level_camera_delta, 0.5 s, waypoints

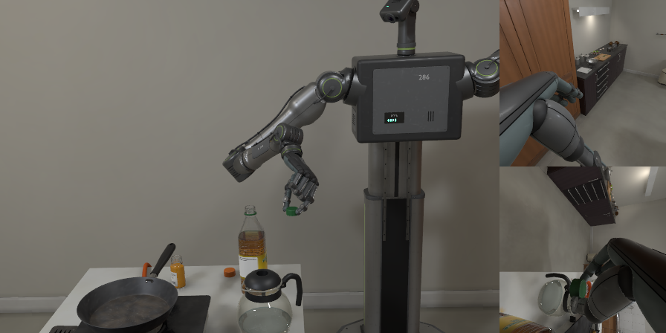R 96 540 1459, -44 77 -47, 72 0 -69, 15, tips 19 34 147, 17 81 148, 8 54 74, -12 51 67, -26 50 60. L 931 122 1494, -27 84 -47, -73 15 67, 114, tips 18 13 147, 25 -124 148, 5 -124 149, -15 -125 145, -33 -123 122. Camera 1656, -1 27 96, 100 6 0

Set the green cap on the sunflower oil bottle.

R416429495500514500485t503530488i506469489m500499501r500499500l501499501 L499500501
